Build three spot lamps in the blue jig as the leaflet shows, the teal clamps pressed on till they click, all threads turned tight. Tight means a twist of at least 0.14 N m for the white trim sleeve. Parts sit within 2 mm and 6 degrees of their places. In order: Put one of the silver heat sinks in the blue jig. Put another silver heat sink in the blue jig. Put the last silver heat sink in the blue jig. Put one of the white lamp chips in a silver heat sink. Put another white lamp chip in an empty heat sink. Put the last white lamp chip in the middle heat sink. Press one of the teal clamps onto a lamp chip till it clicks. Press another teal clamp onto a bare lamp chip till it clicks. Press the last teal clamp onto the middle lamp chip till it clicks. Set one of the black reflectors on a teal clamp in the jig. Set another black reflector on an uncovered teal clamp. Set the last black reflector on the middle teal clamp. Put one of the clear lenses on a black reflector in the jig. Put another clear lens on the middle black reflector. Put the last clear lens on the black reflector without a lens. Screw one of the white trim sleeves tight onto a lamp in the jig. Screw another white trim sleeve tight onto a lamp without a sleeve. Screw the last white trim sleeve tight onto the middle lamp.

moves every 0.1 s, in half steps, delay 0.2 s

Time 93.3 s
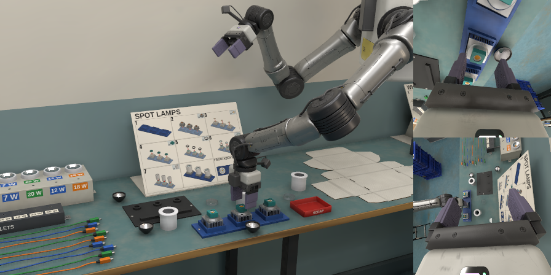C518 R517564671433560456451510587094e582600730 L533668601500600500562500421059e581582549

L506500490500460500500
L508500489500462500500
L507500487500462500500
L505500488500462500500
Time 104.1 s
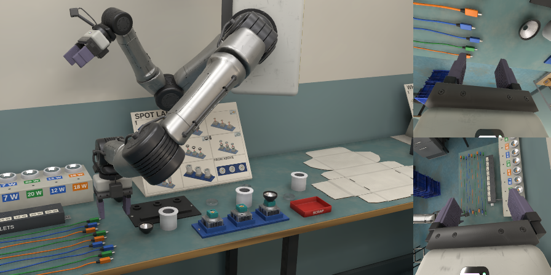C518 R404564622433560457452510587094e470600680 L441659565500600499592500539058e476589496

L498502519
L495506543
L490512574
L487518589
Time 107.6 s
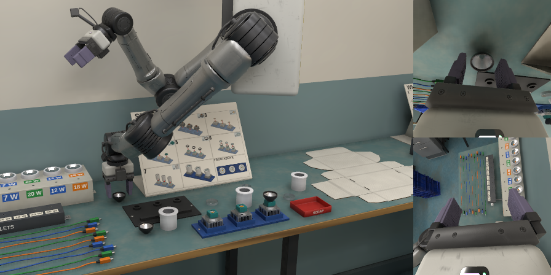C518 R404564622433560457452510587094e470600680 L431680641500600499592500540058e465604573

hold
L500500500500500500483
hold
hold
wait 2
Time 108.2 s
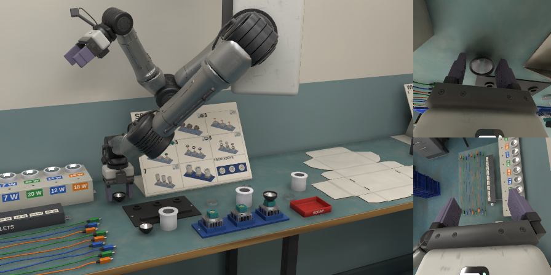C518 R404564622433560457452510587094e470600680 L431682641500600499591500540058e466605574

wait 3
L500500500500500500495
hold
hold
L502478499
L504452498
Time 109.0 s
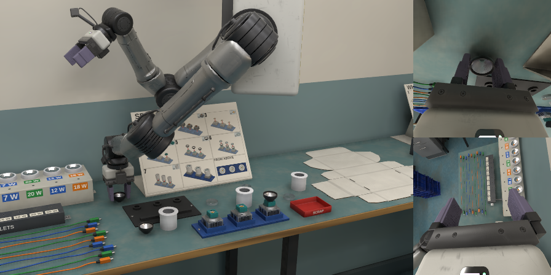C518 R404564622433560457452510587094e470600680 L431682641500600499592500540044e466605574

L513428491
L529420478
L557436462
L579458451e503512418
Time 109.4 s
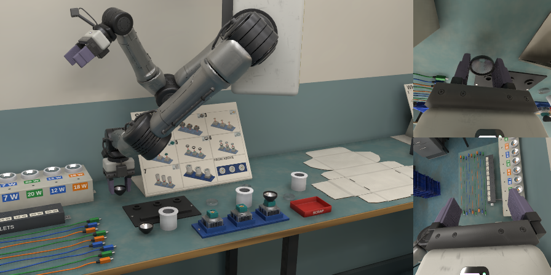C518 R404564622433560457452510587094e470600680 L432674640500600500591500540044e464604569

L593482444
L596496441
L597502440
L597502440
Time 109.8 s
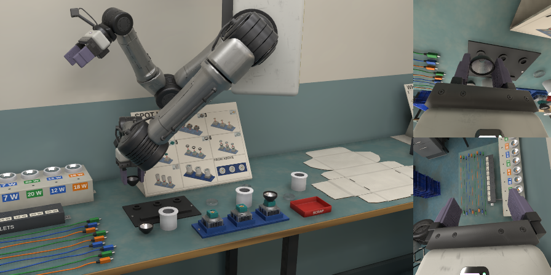C518 R404564622433560457452510587094e470600680 L449664630500600500592501540044e466607549

L595500443
L595502443
L594502442
L594500442e538508443
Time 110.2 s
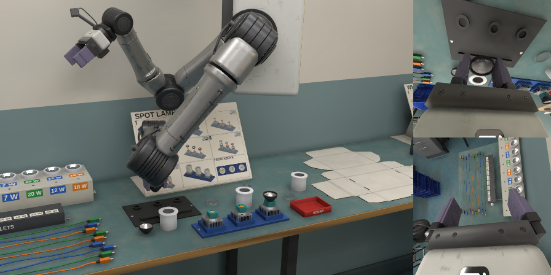C518 R404564622433560457452510587094e470600680 L466664620500600500592500540044e472611539

L596500441e539506444
L594500442
L595502443
L591500445
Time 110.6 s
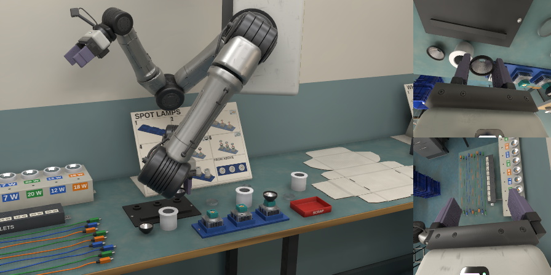C518 R404564622433560457452510587094e470600680 L488664606500600500591500540044e482613524

L582502450
L567504460
L539510476
L515512490
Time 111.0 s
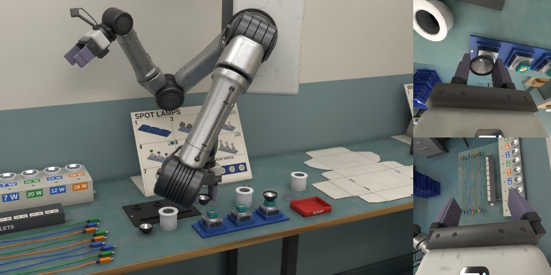C518 R404564622433560457452510587094e470600680 L505664596500600500591500540044e492615515

hold
hold
hold
hold
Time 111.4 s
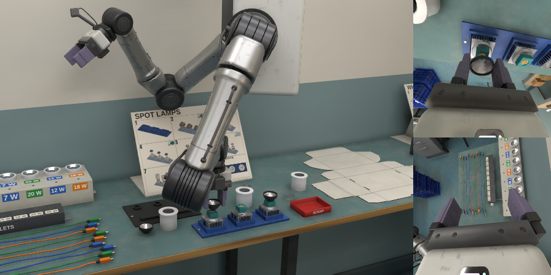C518 R404564622433560457452510587094e470600680 L509666594500600499591500540044e494615514

hold
hold
L499500503
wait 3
L500502500
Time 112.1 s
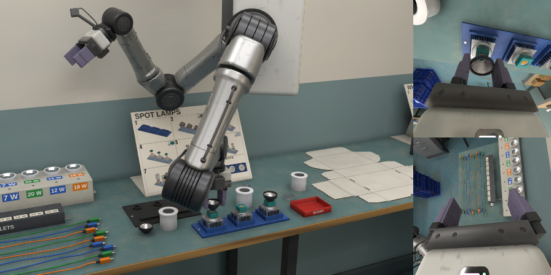C518 R404564622433560457452510587094e470600680 L509666594500600499592500540044e493615514

L500506500
L500508500
L502510499
L501510497
L499510498
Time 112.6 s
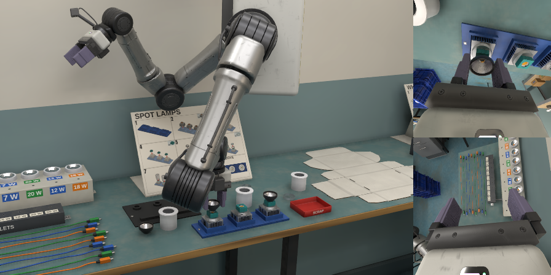C518 R404564622433560457452510587094e470600680 L509667594500600499592500540044e494615514

L500506500
hold
hold
L501502502500500500514
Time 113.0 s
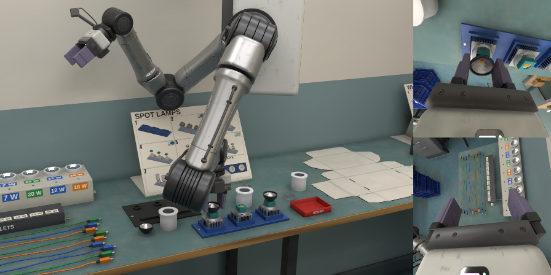C518 R404564622433560457452510587094e470600680 L509668594500600499592500540044e494615514

hold
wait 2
L500502500
hold
L497488499
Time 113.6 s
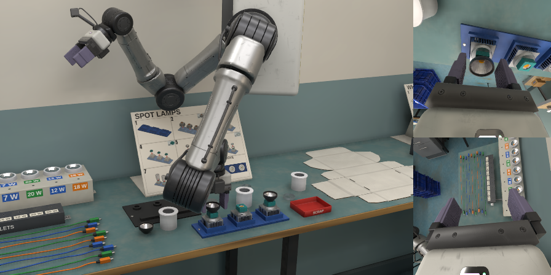C518 R404564622433560457452510587094e470600680 L509669594500600499592500540058e494615514

L493468499e483492497
L476460496500508500500
L453470495500522500500
L435484490500532500500
L423494489500538500500
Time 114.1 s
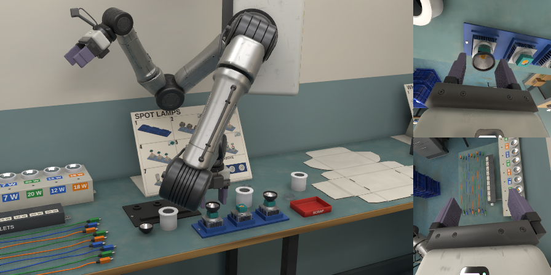C518 R404564622433560457452510587094e470600680 L506663593500600499593500537058e489612513

L419498489500538500500
L417500490500538500500
L417500490500538500500
L416500489500538500500
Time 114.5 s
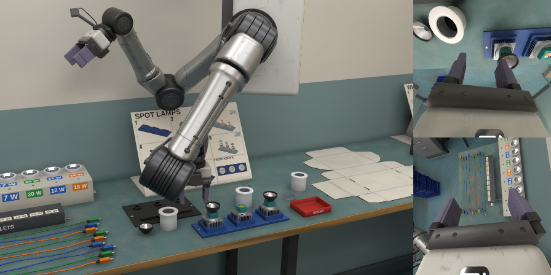C518 R404564622433560457453510587094e470600680 L492662592500600499599500515058e481606512

L419500489500538500500
L421504490500538500500e459458498
L430514490500536500500
L437526491500534500500
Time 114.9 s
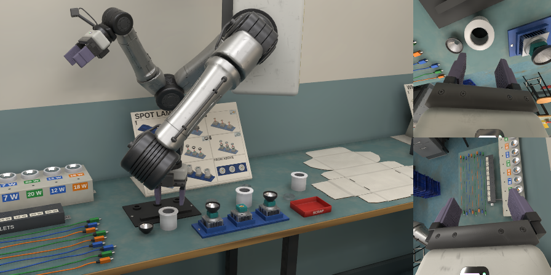C518 R404564622433560457453510587094e470600680 L474662589500600499599500484058e470596510

L452542493500526500500
L464558496500514500500
L479558497
L491542500
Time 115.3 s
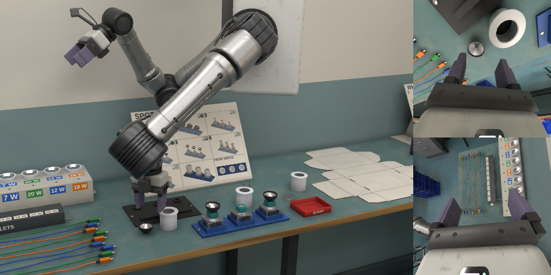C518 R404564622433560457453510587094e470600680 L461668587500600499593500464058e466593512

L497520499
L500506500
hold
hold
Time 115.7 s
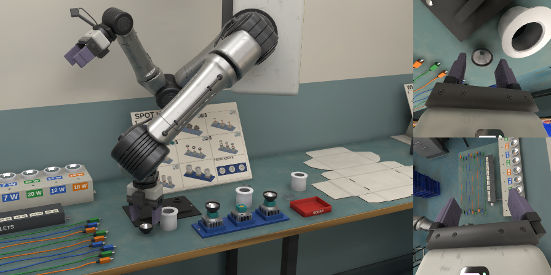C518 R404564622433560457452510587094e470600680 L459676587500600499593500463058e467595513

hold
L500514500
L500528500
L503532501
L503526501
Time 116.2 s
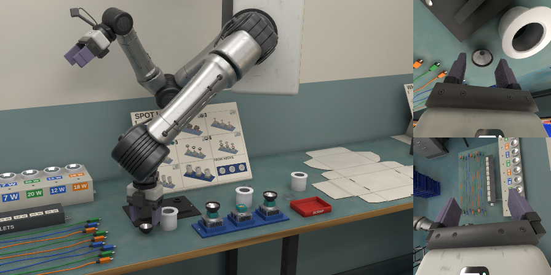C518 R404564622433560457452510587094e470600680 L459677587500600499593500463058e468597514

L499516498
hold
hold
L500500500500500500483
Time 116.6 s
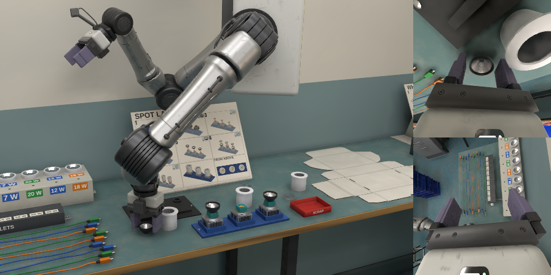C518 R404564622433560457452510587094e470600680 L460682587500600499593500463058e468598515

hold
hold
hold
hold
hold
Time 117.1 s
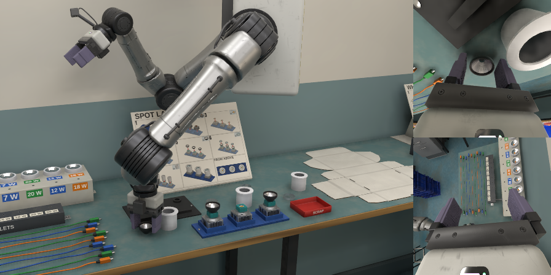C518 R404564622433560457452510587094e470600680 L460682587500600499593500463048e468598515

hold
hold
L500478500500500500496
L501452502
L503422501
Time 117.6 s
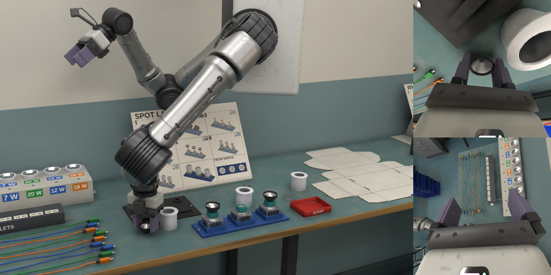C518 R404564622433560457452510587094e470600680 L460682587500600499593500463044e468598515

L513408503e482464478
L540410509e487472482
L571428516
L594458522
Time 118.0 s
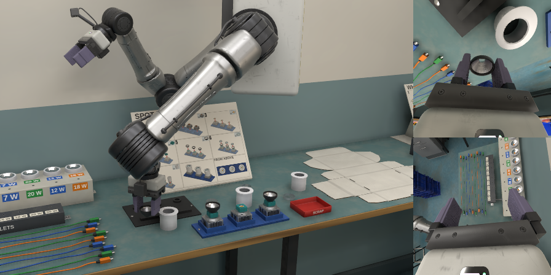C518 R404564622433560457452510587094e470600680 L461666588500600500593500464044e466593511

L607482525
L611496525
L611500525
L612502527
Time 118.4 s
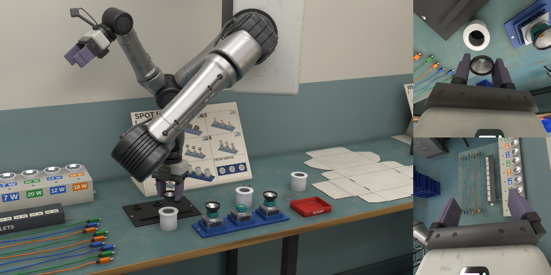C518 R404564622433560457452510587094e470600680 L480658592500600499593500463044e467595512

L612502527
L609500526
L609500526e540552549
L608500524
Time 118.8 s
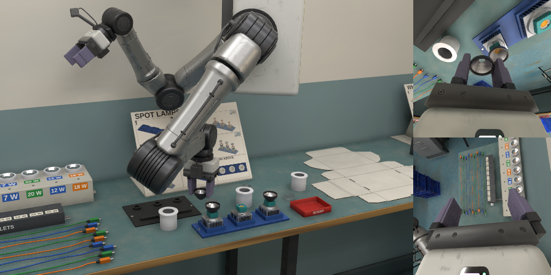C518 R404564622433560457452510587094e470600680 L503658597500600499593500463044e474606520

L607504525
L590520519
L565538514
L535538507
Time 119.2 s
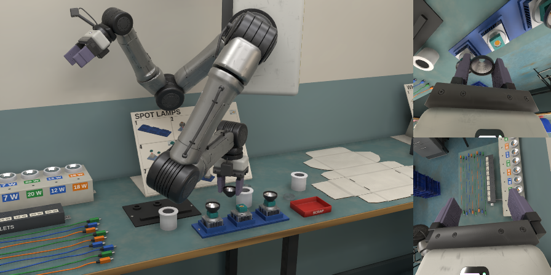C518 R404564622433560457452510587094e470600680 L527660603500600499593500463044e487619532

L513528503
hold
hold
L500500500
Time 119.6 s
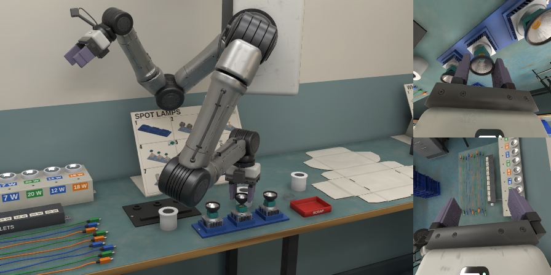C518 R404564622433560457452510587094e470600680 L531666604500600499593500463044e491621534

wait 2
L500502500
L500504500
L500508500
L500510500
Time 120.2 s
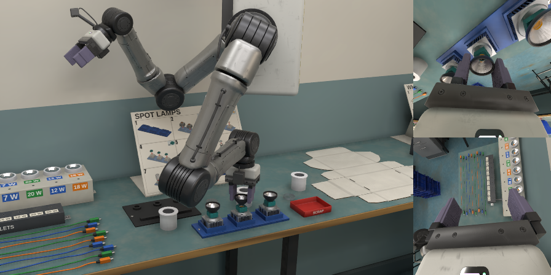C518 R404564622433560457452510587094e470600680 L531666604500600499593500463044e491621533

L500510500
L500510500
hold
hold
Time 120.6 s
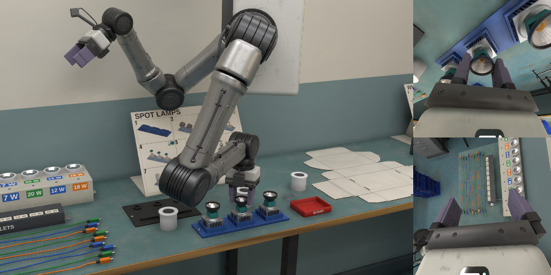C518 R404564622433560457452510587094e470600680 L531668604500600499593500463044e491621533

L500500500
hold
hold
hold
L500500500500500500514
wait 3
L500498500
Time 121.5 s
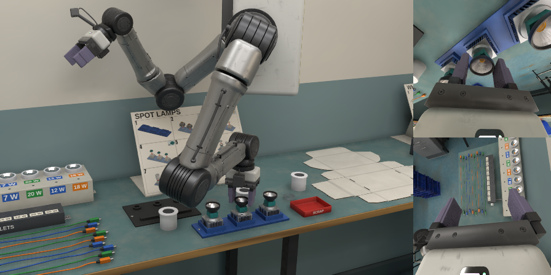C518 R404564622433560457452510587094e470600680 L531668604500600499593500463058e491621533

L504484504
L508466507
L507468510e526510498
Le554516477
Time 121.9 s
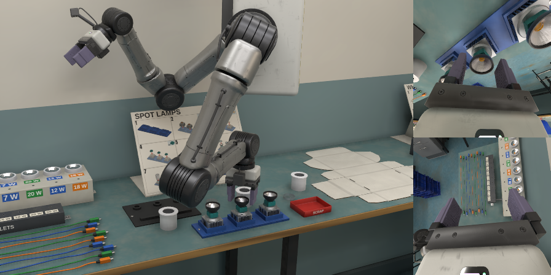C518 R404564622433560457452510587094e470600680 L532665605500600499593500463058e491622534

Le572518466
Le577518466
Le579514469
Le581512475
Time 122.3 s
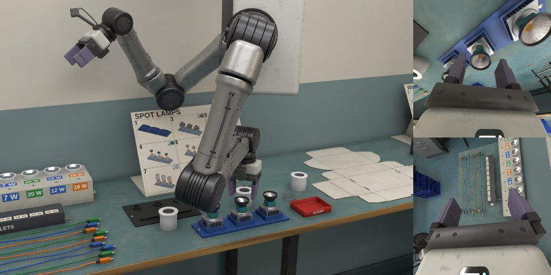C518 R404564622433560457452510587094e470600680 L532663605501600499593499463058e500624531

L502500499501500502500e581508479
Le580506482
L500500500501498502496e583504487
L515496517500490500500e581508511
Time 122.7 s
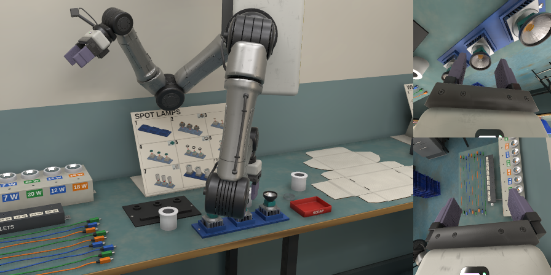C518 R404564622433560457452510587094e470600680 L532663605500600500593500463058e520627525

L542492544500476500500e577514542
L564492569500466500500
L574496579501462502500
L578498579500462500500
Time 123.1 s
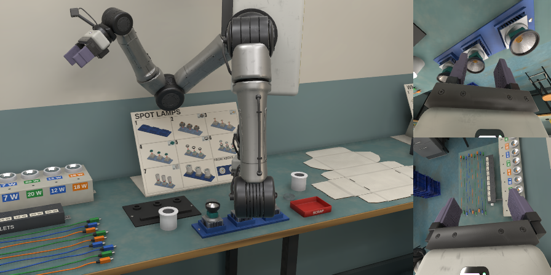C518 R404564622433560457452510587094e470600680 L537662611500600500596500474054e533628528

L579498581500460500500
L579498581500460500500
L577500582502462499500
L575502579502462499500
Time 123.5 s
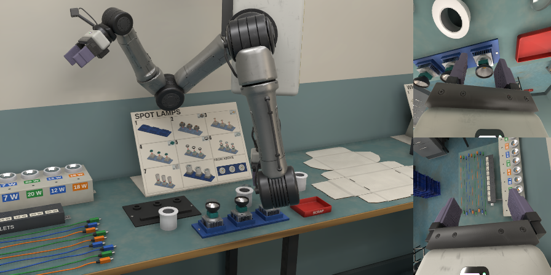C518 R404564622433560457452510587094e470600680 L553662627500600499600500501054e549629545

L573504578500462500500
L566518570500464500500
L557538559500470500500
L540558540500480500500
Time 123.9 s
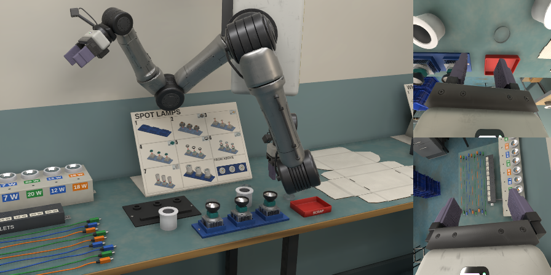C518 R404564622433560457452510587094e470600680 L570663646500600499595500531054e567623564

L523570524502490499500
L509562509
L501544502e485506505
L500522500
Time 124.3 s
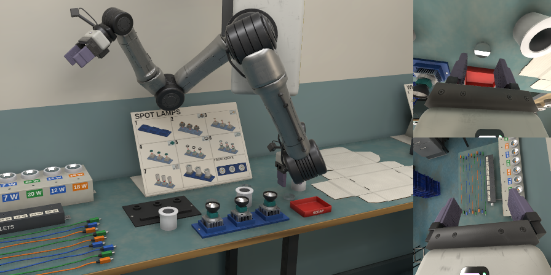C518 R404564622433560457452510587094e470600680 L576676652500600500592500540054e569621571

hold
hold
hold
hold
hold
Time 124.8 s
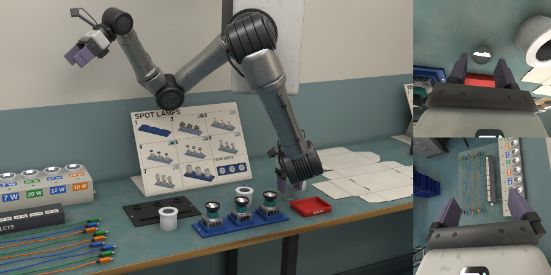C518 R404564622433560457452510587094e470600680 L576678652500600500592500540054e568622571

L499500498
hold
hold
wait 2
Le483508502
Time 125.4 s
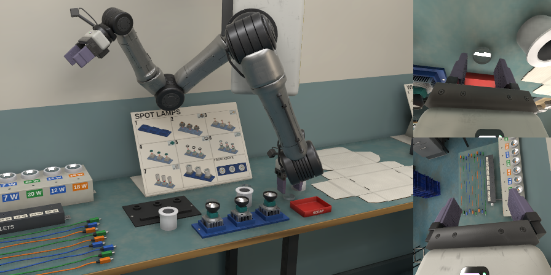C518 R404564622433560457452510587094e470600680 L576678651500600500592500540054e568622571

Le468514503
L498502501e464514505
L500512500e484506504
L502524499e497500504
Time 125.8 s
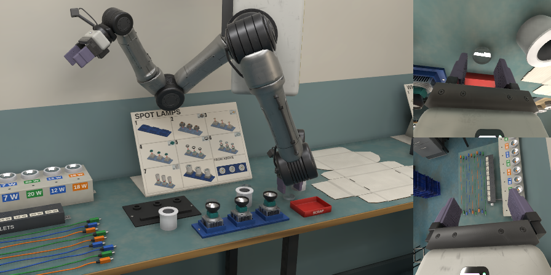C518 R404564622433560457453510587094e470600680 L576679651500600500592500540054e563624571

L502528499
L500526500
L498516501
L500506500
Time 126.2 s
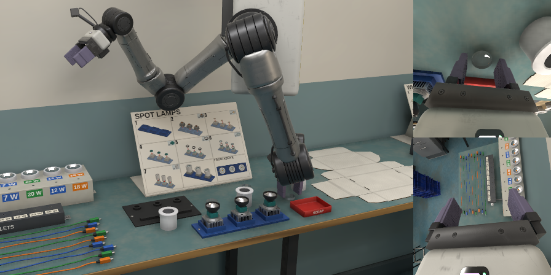C518 R404564622433560457452510587094e470600680 L576683651500600500592500540054e562624572

hold
L502500499500500500482
hold
hold
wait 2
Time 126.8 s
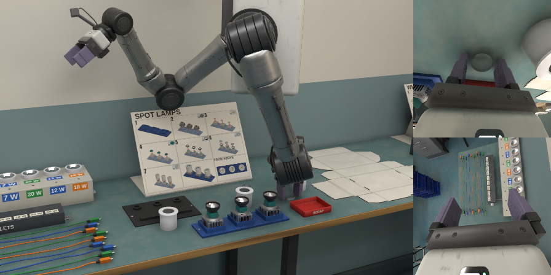C518 R404564622433560457452510587094e470600680 L576684651500600500592500540051e562624572

hold
hold
hold
L500478500500500500497
L499450498500500500497
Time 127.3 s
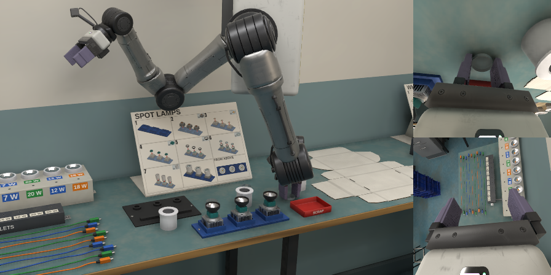C518 R404564622433560457452510587094e470600680 L576684651500600500592500540039e562624572

L497420495
L491406487498500501497
L478410464
L462428438e490512440
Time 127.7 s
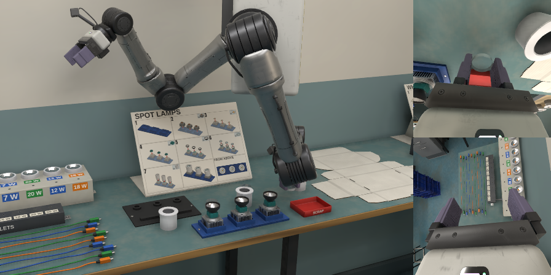C518 R404564622433560457452510587094e470600680 L575673651500600500592499540039e564624570

L448460414e475518419
L441484404e467516407
L441498400e464510402
L440502403
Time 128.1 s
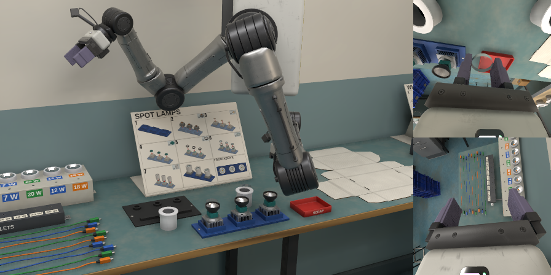C518 R404564622433560457452510587094e470600680 L568660637500600500592500540039e563625559

L447504412
L456504430501500502500
L474508457
L488512481
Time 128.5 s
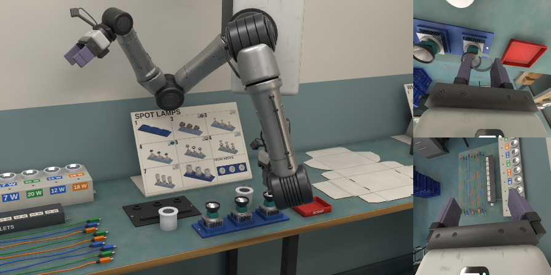C518 R404564622433560457452510587094e470600680 L555660617500600500592500540039e555626536

L498510496
hold
hold
L500500500
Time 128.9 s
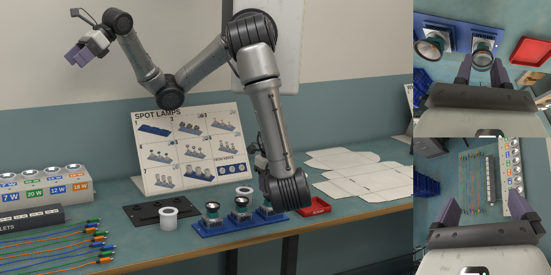C518 R404564622433560457452510587094e470600680 L554662615500600500592500540039e554626533

hold
L500504500
L500506500
L500508500
L501508502
L500510500
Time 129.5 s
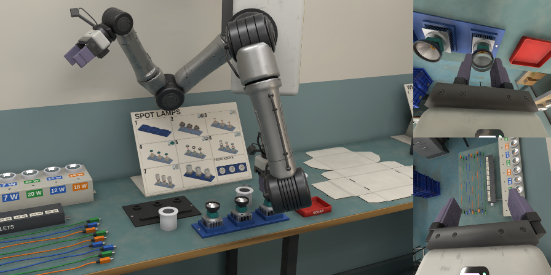C518 R404564622433560457452510587094e470600680 L554663615500600500592500540039e554626533

L500508500
L500506500
hold
hold
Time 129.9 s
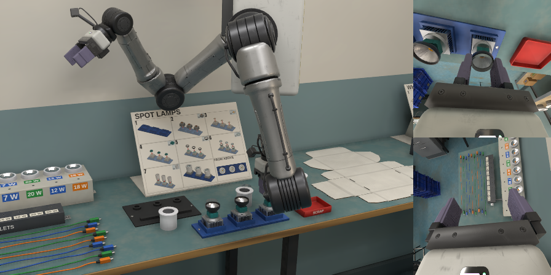C518 R404564622433560457452510587094e470600680 L554665615500600500592500540039e553626533

L500500500
hold
hold
hold
L500500500500500500514
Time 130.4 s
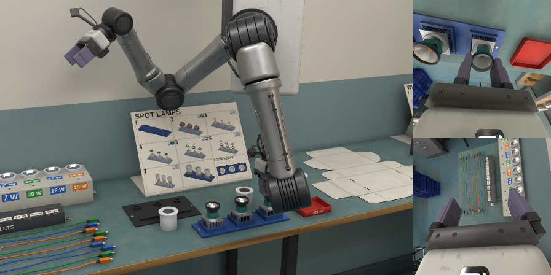C518 R404564622433560457452510587094e470600680 L554665615500600500592500540039e553626533

hold
hold
hold
hold
hold
